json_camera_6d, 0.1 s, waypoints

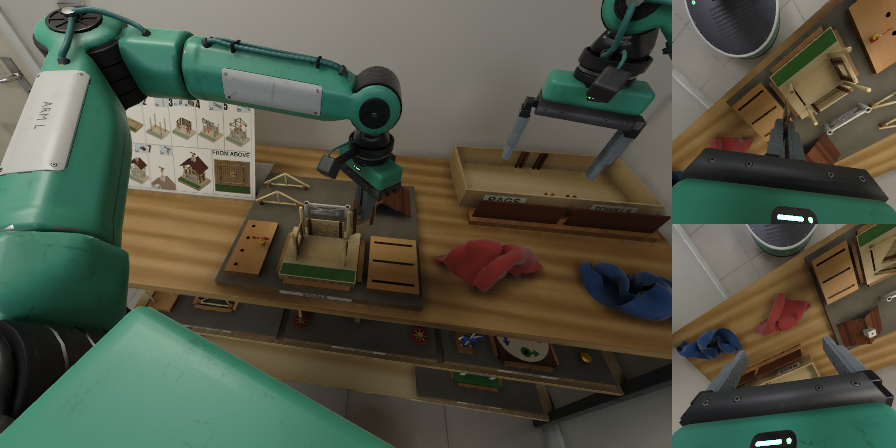R 339 -102 455, 0 68 73, -90 -32 30, 110. L 54 -26 546, 0 69 72, -56 -60 57, 4. Camera 574, 0 -69 -72
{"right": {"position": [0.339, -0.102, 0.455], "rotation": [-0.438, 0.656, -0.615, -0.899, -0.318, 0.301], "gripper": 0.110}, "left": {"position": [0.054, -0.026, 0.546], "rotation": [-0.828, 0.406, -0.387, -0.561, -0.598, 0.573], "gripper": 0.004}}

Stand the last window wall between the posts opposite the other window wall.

{"right": {"position": [0.338, -0.101, 0.454], "rotation": [-0.438, 0.651, -0.620, -0.899, -0.316, 0.304], "gripper": 0.110}, "left": {"position": [0.024, -0.055, 0.559], "rotation": [-0.617, 0.569, -0.544, -0.787, -0.443, 0.430], "gripper": 0.000}}
